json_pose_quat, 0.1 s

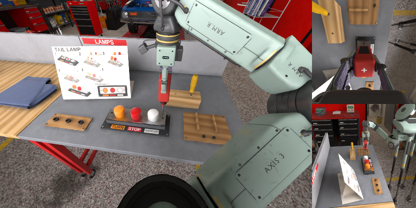R 603 27 246, 0 1 -100, -100 0 0, 41. Base. Head 8 45. Camera 237 11 509, 70 9 -71, 13 -99 0
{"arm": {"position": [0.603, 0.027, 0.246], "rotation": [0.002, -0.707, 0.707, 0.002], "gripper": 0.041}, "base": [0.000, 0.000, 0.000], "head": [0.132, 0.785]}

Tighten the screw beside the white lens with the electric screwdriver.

{"arm": {"position": [0.603, 0.027, 0.242], "rotation": [0.002, -0.707, 0.708, 0.002], "gripper": 0.025}, "head": [0.133, 0.785]}
